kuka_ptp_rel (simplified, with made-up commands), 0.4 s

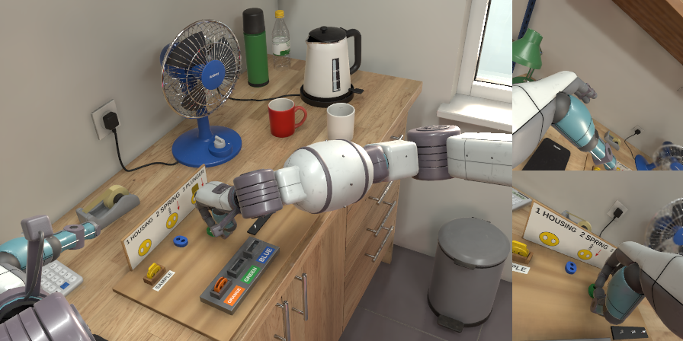R joints 80 38 -61 99 15 -92 74, 843 -219 52, 18 -16 -97, 86 -46 23, 0, tips 24 46 133, 28 66 136, 9 54 93. L joints 75 34 -5 104 60 -76 73, 814 241 457, 31 -87 -37, -94 -34 1, 119, tips 21 13 152, 30 -130 154, 6 -130 154. Torso joints 479. Camera 357 549 873, 35 -72 -60, -92 -38 -8

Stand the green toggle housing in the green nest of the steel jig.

R: PTP_REL {A1 2.19, A2 0.09, A3 -0.93, A4 -1.97, A5 3.71, A6 -0.19, A7 -7.54}
R: GRIP(14.0)
R: SET_thumb({thumb_x 0.0, thumb_y -14.9, thumb_z 0.1})
R: SET_index({index_x -3.3, index_y 19.1, index_z 0.4})
L: PTP_REL {A1 0.00, A2 -0.02, A3 -0.01, A4 -0.05, A5 -0.01, A6 0.02, A7 -0.03}
